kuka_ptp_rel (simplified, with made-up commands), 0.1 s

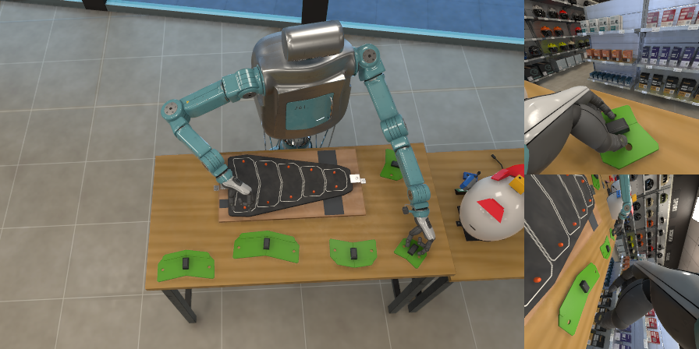R joints -9 73 15 121 80 -44 -50, 468 -370 1007, 55 -17 -82, 43 90 10, 30, tips 15 16 124, 15 77 125, 6 44 74. L joints 60 13 -26 35 29 -34 51, 750 249 870, 35 -50 -80, -82 -58 0, 23, tips 15 -20 125, 15 -73 125, 6 -43 74. Torso joints 323. Base. Camera 1196 -440 2601, -47 10 -88, 25 97 -2

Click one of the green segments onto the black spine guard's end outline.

L: PTP_REL {A1 -0.46, A2 0.30, A3 0.04, A4 1.24, A5 -0.35, A6 -0.63, A7 0.56}
L: GRIP(15.7)
L: SET_thumb({thumb_x 0.0, thumb_y -3.0, thumb_z 0.0})
L: SET_index({index_x 0.0, index_y 2.0, index_z 0.0})
